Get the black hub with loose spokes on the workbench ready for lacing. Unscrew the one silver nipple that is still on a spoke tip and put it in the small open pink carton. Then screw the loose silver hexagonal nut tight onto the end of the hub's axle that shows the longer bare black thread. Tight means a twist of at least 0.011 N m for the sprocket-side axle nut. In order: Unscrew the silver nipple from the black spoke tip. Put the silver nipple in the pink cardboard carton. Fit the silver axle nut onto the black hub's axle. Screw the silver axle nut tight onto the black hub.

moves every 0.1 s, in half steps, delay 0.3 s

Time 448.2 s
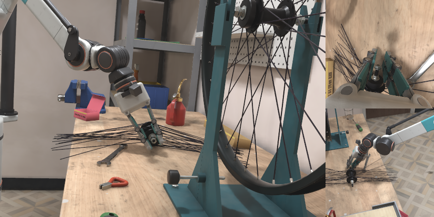C509 R498561486560579488420560490023e374448539

R496500499506500464477
R496500499502500482500
hold
hold
hold
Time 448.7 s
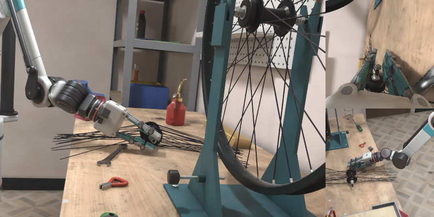C509 R497561486592537492462593496023e377453530

hold
R500496500500500508500
R500494500498500526500
R500494502494500544500
R502494502492500564500
R503492503490500580500
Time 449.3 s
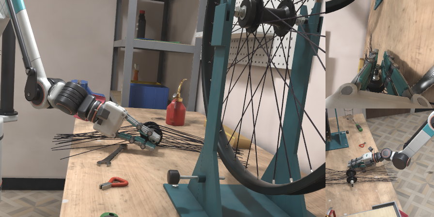C509 R497561486592539492461592496016e377453530

R505492503489500594500
R506494501488502598500
R506494501488502590500
R506496501488502579500
R504496501490502572500
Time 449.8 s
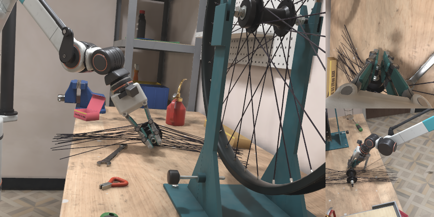C509 R498560486549587488413547489014e375448539

R504498501492500564500
R502498500493500558500
R502498502495502548500
R500500502496502536510
R498500502497500522509
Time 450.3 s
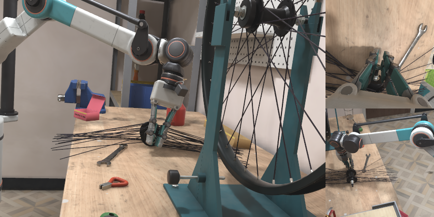C509 R500560486482596479403479488014e402473538

hold
hold
hold
R498498498503500488500
R496496499505500470500
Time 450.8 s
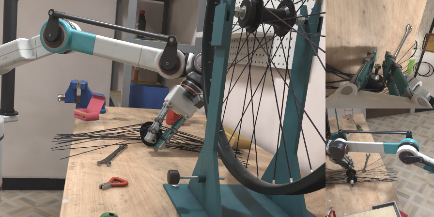C509 R500560487451583475416447490023e415495538

R492494500506500456500
R492494500505500452500
R492494498506500446500
R494496499508500436500
R490494498510500428500
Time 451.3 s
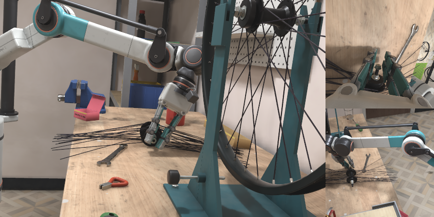C509 R500560487468592477407464489023e407479538

R490496498511500416500
R490500498512500400500
R488500497513500398500
R490498498512500409500
R495500497510500420500
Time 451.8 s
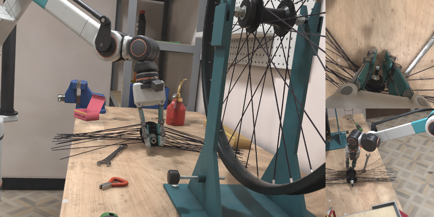C509 R499560486529594484405527488023e381451540

R495502497508500438500
R494500499505500458477
R496498499503500478500
R498498500
hold
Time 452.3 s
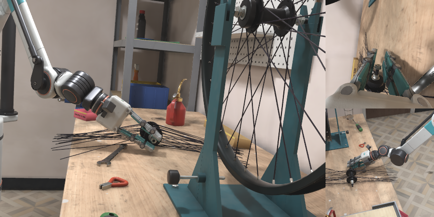C509 R497561486589545492454589495023e376451532

hold
hold
R498496500500500502500
R500496500498500518500
R500494502495500540500
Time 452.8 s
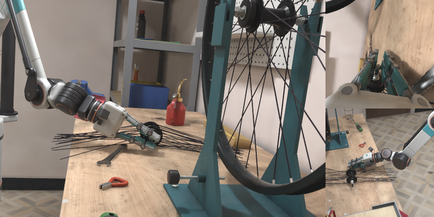C509 R497561486593537492463593496016e378453530

R502494502493500560500
R502492502491500574500
R503492503488500590500
R506494501488502600500
R506494501487502593500
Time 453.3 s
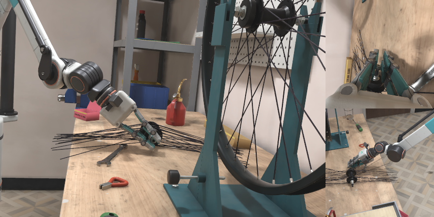C509 R497561486579561491438578492014e373448536

R506494501488502581500
R506496501490502574500
R504498501491502566500
R502498500493500560500
R502498502494500552500
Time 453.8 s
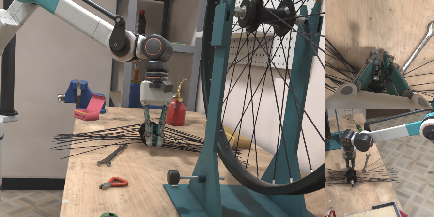C509 R499560486499598481401496488014e389459539

R502498502495502540500
R498500502498502526510
R498500502499500512509
hold
hold
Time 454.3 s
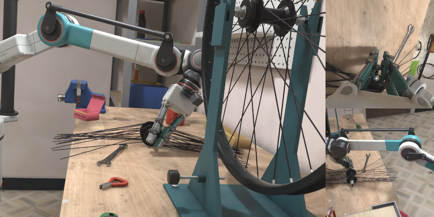C509 R500560486453585475414450490014e413490538

hold
hold
hold
R496496499
hold
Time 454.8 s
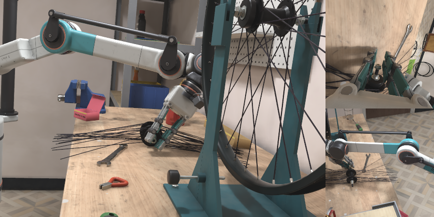C509 R501560487451583475416447490023e415495538

hold
R496496499502500482500
R494494499503500462500
R490492500502500455500
R492492500505498452500
R494494499507500442500
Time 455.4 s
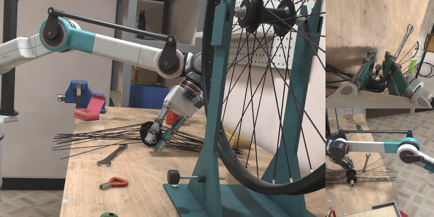C509 R501561487455586475413451489023e413490538

R492496498509500432500
R490496498509500424500
R490498498512500410500
R490500498513500398500
R488498497512500402500
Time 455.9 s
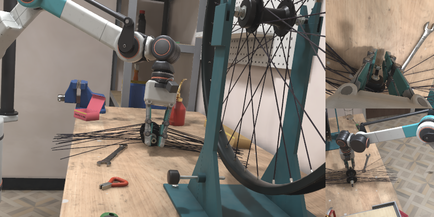C509 R499560487504598480401501488023e390459540

R490498498512500412500
R495500497510500430500
R495502497505500450477
R496500499502500472500
hold
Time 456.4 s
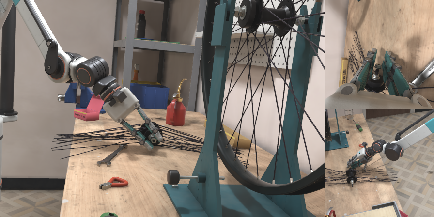C509 R497561487578562489438578493023e373447537

hold
hold
R498496500499500514500
R498494500497500532500
R502492502494500554500
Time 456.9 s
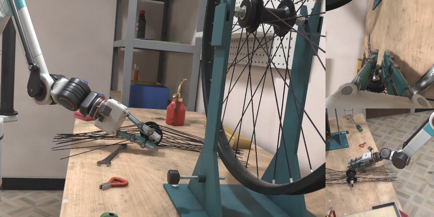C509 R497561486590541490458591495016e377452532

R503492503491500576500
R506492501489500592500
R506492501488500600500
R506492501487502593500
R506494501488502579500
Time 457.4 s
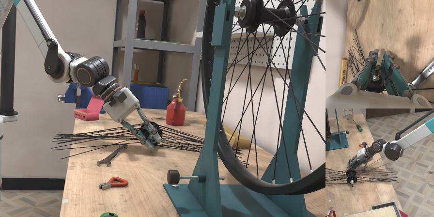C509 R497561486573568488431572491016e372447539

R505496503490502572500
R503498503492502564500
R503500503493500558500
R502500500494500552500
R502500500497500542500
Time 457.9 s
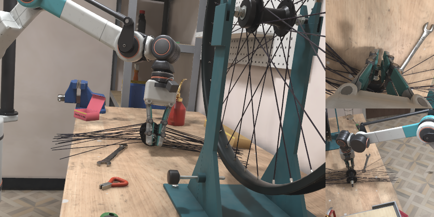C509 R499560486490597478402487488014e396465540

R500502502497500530510
R498500502498500516509
R498500502
hold
R498500500501500496500
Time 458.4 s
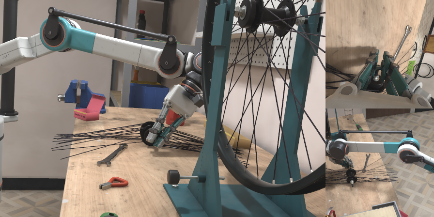C509 R501560487450582473417446490014e415495538

R496498499502500480500
R494496499504500464500
R492492500505500458500
R494494501506500456500
R494496499508500446500
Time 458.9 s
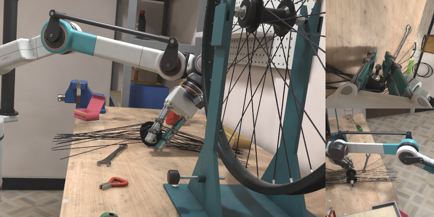C509 R501560487453584473415449490023e414491538

R492494498508500436500
R490494498510500430500
R490498498512500419500
R490500498514500401500
R488498499513500398500
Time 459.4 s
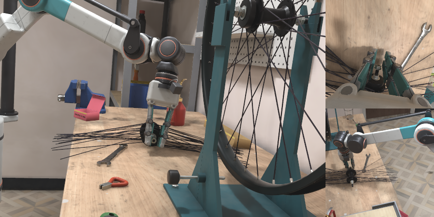C509 R500560487491597478401488488023e393461540

R490498498511500406500
R495500497510500420500
R495502497507500442500
R494502499504500464477
R496500499502500484500
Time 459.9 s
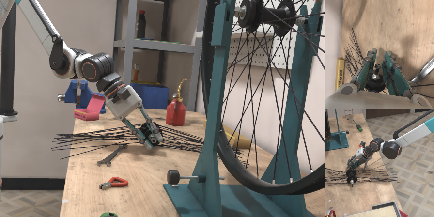C509 R497561487574567488432573492023e372447538

hold
hold
hold
hold
R498496500499500506500
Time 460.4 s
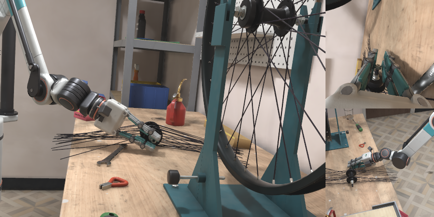C509 R497561486590541490458591495019e377452532

R500494500497500524500
R502494502496500546500
R502492502493500568500
R503492503489500584500
R506492501488500598500
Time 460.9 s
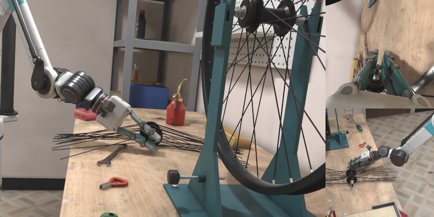C509 R497561486584553489446584493016e375450534

R506492501488502598500
R506494501489502586500
R506494501490500574500
R505496503491500568500
R503498503493502560500
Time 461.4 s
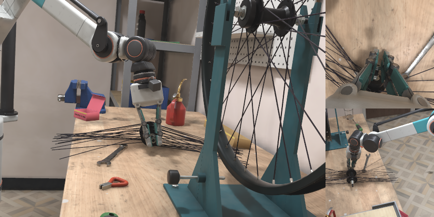C509 R499560487516597482402514488014e382452540

R503500503494502554500
R502500502496500546500
R502500502496500536510
R500500502497500522509
hold
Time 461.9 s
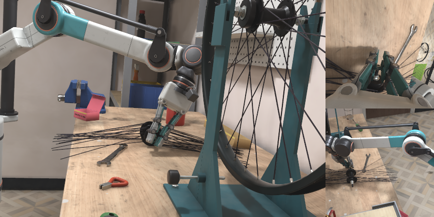C509 R500560487464590475409460489014e408481539

hold
hold
hold
hold
hold
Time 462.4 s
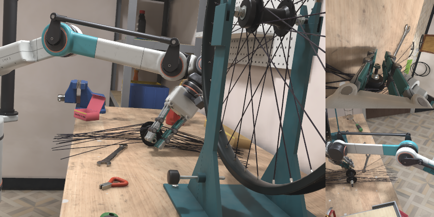C509 R501560487448581473418444490023e416497538

R496496499502500482500
R494496499506500464500
R490492498508500457500
R492494498506500454500
R494496499506500446500
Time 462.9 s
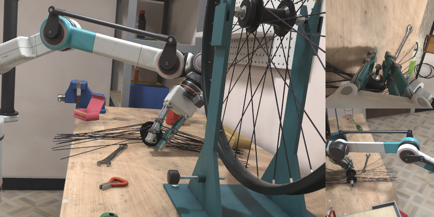C509 R501560487456586474413452490023e414492538

R492496498508500436500
R490494500510500430500
R490496500510500418500
R490500498512500400500
R490500498513500398500
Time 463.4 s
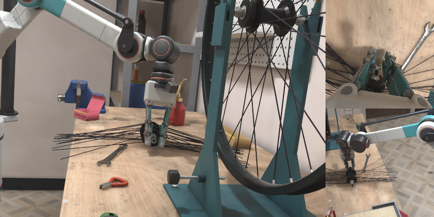C509 R499560487497598479401495488023e393462540

R490498498513500407500
R492500498510500420500
R495500497507502440500
R496500499504500464477
R496500499502500484500
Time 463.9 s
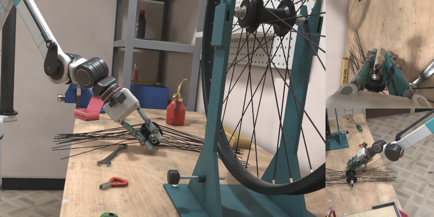C509 R497561487579561489438578493023e372447538

hold
hold
hold
hold
R498496502500498508500
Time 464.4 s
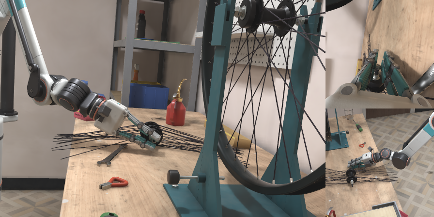C509 R497561486591541489459591495016e377452532

R500496502497498524500
R502494502494500546500
R503494503493500568500
R504492501489500586500
R506492501488500598500
R506492501488502598500
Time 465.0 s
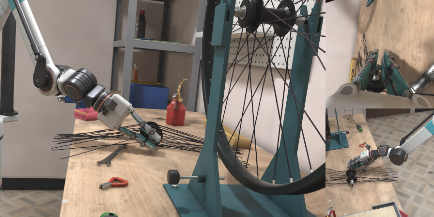C509 R497561486584553490447584494016e373448536

R506494501488502588500
R506496501489502575500
R503496503491500568500
R502498502491500559500
R502498500492500554500
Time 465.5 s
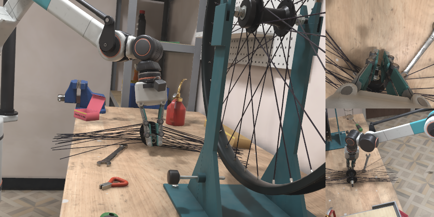C509 R499560487509598481401507488014e388457540

R502498500494500546500
R500500500496502536510
R500498502497502522509
R498498502
hold
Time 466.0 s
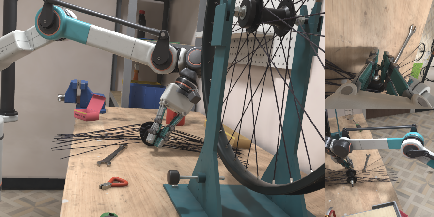C509 R500560487457586474413453489014e412488538

hold
R498498498503500488500
R496496499505500470500
R492492500505500460500
R492492500505500458500
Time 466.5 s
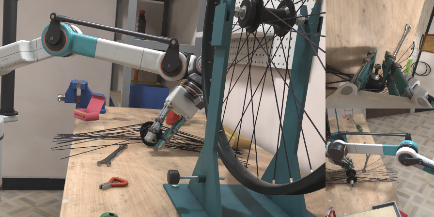C509 R500560487448581473418444490023e416497538

R494496499507500450500
R492496498507500440500
R490494500507500432500
R490496500509500424500
R492498498512500409500
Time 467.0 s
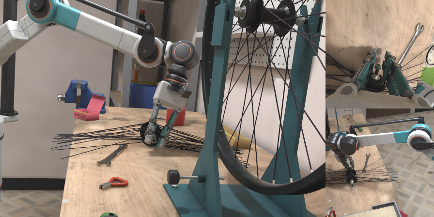C509 R500560487481595477403478488023e400470539

R490500498513500396500
R488500497512500402500
R490500498512500412500
R495500497509500432500
R497500497504500454477
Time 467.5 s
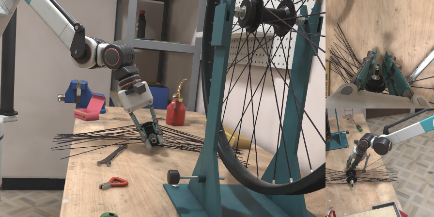C509 R498561487556582486417555490023e374447540

R498500500503500476500
hold
R498498500500500500500
R498496500500500502500
R498496500498500518500
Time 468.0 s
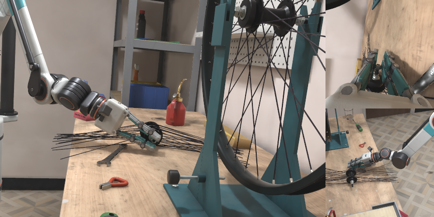C509 R497561487591541490458591495016e377452532

R500494500496500538500
R502494502493500560500
R503492503491500578500
R505494503489500592500
R506492501488500600500
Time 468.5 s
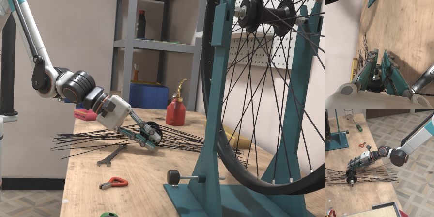C509 R497561487583554489445583494016e374449535

R506492501488502591500
R506494501489502577500
R506496501490500570500
R504498501492500564500
R503500503494502556500
